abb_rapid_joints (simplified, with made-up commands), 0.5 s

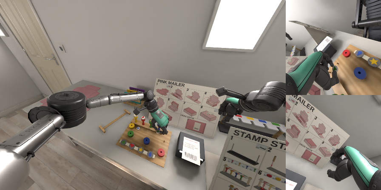R joints 101 77 -99 121 56 -70 69, 488 -311 215, 1 1 -100, 95 -31 0, 35, tips 15 22 124, 24 72 125, 6 72 125, -10 40 66, -22 39 60. L joints 82 18 -99 66 123 -67 -85, 466 -22 70, -1 0 -100, 52 85 0, 7, tips 18 -30 107, 18 -61 109, 7 -44 64, -10 -42 57, -22 -41 52. Torso joints 298. Base. Head 9 31. Camera 121 13 570, 80 13 -58, 15 -99 -1
T_ROB_R: MoveAbsJ [101.3,77.2,-99.3,120.8,56.2,-70.3,68.5], v10, fine, tool0;
T_ROB_R: g_MoveTo 34.9;
T_ROB_R: Set_thumb [15.0,21.8,124.3];
T_ROB_R: Set_index [23.7,71.7,125.2];
T_ROB_R: Set_middle [6.1,71.7,125.1];
T_ROB_R: Set_ring [-9.8,40.3,65.7];
T_ROB_R: Set_little [-21.5,39.3,59.7];
T_ROB_L: MoveAbsJ [82.4,17.8,-98.7,66.5,123.0,-66.6,-84.6], v10, fine, tool0;
T_ROB_L: g_MoveTo 7.5;
T_ROB_L: Set_thumb [18.0,-30.2,107.1];
T_ROB_L: Set_index [17.8,-61.0,108.6];
T_ROB_L: Set_middle [6.6,-44.4,64.4];
T_ROB_L: Set_ring [-10.1,-42.1,57.4];
T_ROB_L: Set_little [-21.7,-41.5,52.0];
Set_torso [298.0];
Set_base [0.0,0.0,0.0];
Set_head [8.6,31.5];

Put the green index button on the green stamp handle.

T_ROB_R: MoveAbsJ [101.2,77.2,-99.4,120.8,56.1,-70.3,68.5], v10, fine, tool0;
T_ROB_R: g_MoveTo 35.3;
T_ROB_R: Set_thumb [15.2,21.7,124.3];
T_ROB_R: Set_index [24.1,72.2,125.7];
T_ROB_R: Set_middle [5.8,72.4,125.0];
T_ROB_R: Set_ring [-9.8,40.4,65.7];
T_ROB_R: Set_little [-21.3,39.3,59.7];
T_ROB_L: MoveAbsJ [84.8,25.5,-101.2,77.1,120.3,-52.0,-64.2], v100, fine, tool0;
T_ROB_L: g_MoveTo 3.6;
T_ROB_L: Set_thumb [17.8,-32.1,105.2];
T_ROB_L: Set_index [18.5,-56.9,107.0];
T_ROB_L: Set_middle [6.6,-44.4,67.5];
T_ROB_L: Set_ring [-10.1,-41.4,59.0];
T_ROB_L: Set_little [-20.9,-40.6,52.9];
Set_base [0.0,-0.1,0.0];
Set_head [8.5,31.5];
